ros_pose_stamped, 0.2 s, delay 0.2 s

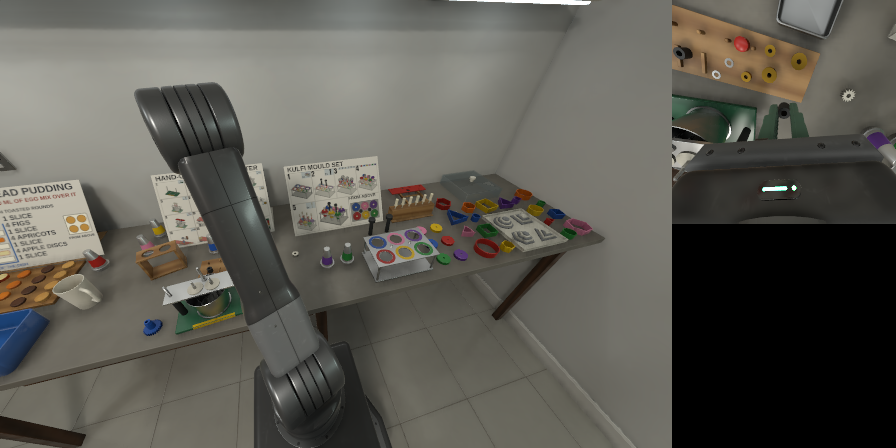R 520 104 99, 0 1 -100, 34 -94 -1, 16. Base. Camera -86 -22 685, 74 -20 -65, -27 -96 0
pose: {position: {x: 0.5202, y: 0.1035, z: 0.0993}, orientation: {x: -0.985, y: -0.174, z: -0.001, w: 0.003}}
gripper: {position: 0.0157}
base: {forward: 0.0000, left: 0.0000, turn_left: 0.000}

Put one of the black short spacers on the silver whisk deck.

pose: {position: {x: 0.4719, y: 0.1296, z: 0.1752}, orientation: {x: -0.985, y: -0.174, z: 0.002, w: 0.003}}
gripper: {position: 0.0000}
base: {forward: 0.0000, left: -0.0002, turn_left: 0.000}
